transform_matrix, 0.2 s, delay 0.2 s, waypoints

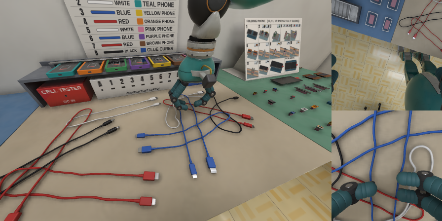R 372 -254 47, 0 0 -100, 38 93 0, 22, tips 0 -20 129, 12 19 130, -12 19 131. L 346 331 490, 0 0 -100, 0 -100 0, 126, tips 0 75 145, 12 -74 147, -12 -74 147. Base. Head -32 39. Camera 181 -45 254, 66 -41 -63, -53 -85 0
right matrix: -0.926 0.378 0.003 0.372 0.378 0.926 -0.001 -0.254 -0.003 0.000 -1.000 0.047; gripper: 0.022; thumb: 0.000 -0.020 0.129; index: 0.012 0.019 0.130; middle: -0.012 0.019 0.131
left matrix: 1.000 0.000 0.000 0.346 0.000 -1.000 0.001 0.331 0.000 -0.001 -1.000 0.490; gripper: 0.126; thumb: 0.000 0.075 0.145; index: 0.012 -0.074 0.147; middle: -0.012 -0.074 0.147
base: 0.000 0.000 0.000
head: -0.560 0.682

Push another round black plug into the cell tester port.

right matrix: -0.771 0.637 0.003 0.365 0.637 0.771 -0.002 -0.275 -0.003 0.000 -1.000 0.048; gripper: 0.020; thumb: 0.000 -0.019 0.130; index: 0.012 0.020 0.131
left matrix: 1.000 0.000 0.000 0.346 0.000 -1.000 0.000 0.330 0.000 0.000 -1.000 0.491
base: -0.001 -0.001 0.000
